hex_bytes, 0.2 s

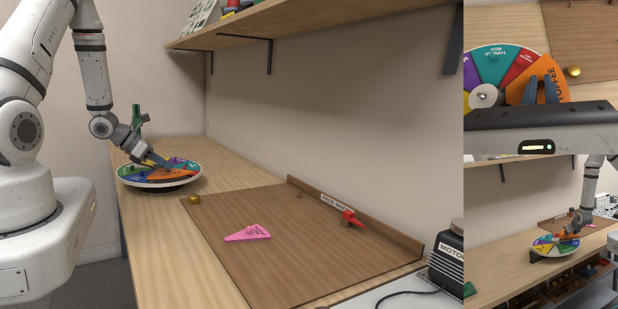R -198 274 854, 76 61 23, 35 -9 -93, 12. Camera 374, 1 26 97, 100 -3 0

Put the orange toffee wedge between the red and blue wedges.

7CE7F5829800800800FF4
